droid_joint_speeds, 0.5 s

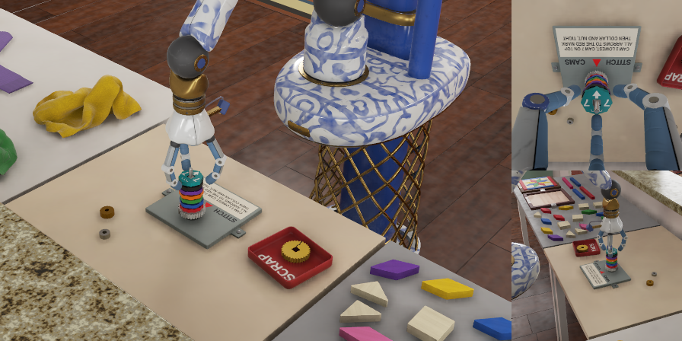R joints -6 35 -6 105 5 40 -63, 523 9 110, 1 0 -100, 50 87 0, 56, tips 0 -36 147, 32 18 146, -31 18 147. Torso joints 489. Base. Camera 1387 925 980, -62 -54 -56, -66 75 2

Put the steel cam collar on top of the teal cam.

[0.04, -0.08, -0.01, -0.19, -0.03, 0.27, -0.02, 0.71, 0.000, 0.011, 0.000, -0.010, -0.005, 0.000, 0.013, -0.006, 0.000, 0.000, 0.000, 0.000, 0.000]
